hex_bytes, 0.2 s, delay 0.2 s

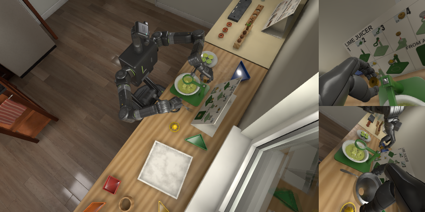R 10 1125 481, 0 100 0, 71 0 70, 85, tips 14 -3 124, 23 97 126, 6 97 126, -10 43 56, -22 42 51. L 248 1175 701, 1 100 0, -94 1 34, 20, tips 15 -28 124, 24 -63 125, 6 -63 125, -10 -42 56, -22 -41 51. Base. Camera 1387, -7 92 40, 100 8 0

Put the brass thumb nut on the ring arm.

7FE7FA8028008008004548008008008008008008008008008008008008008008008327FC86D800800800F10800800800800800800800800800800800800800800800800800800
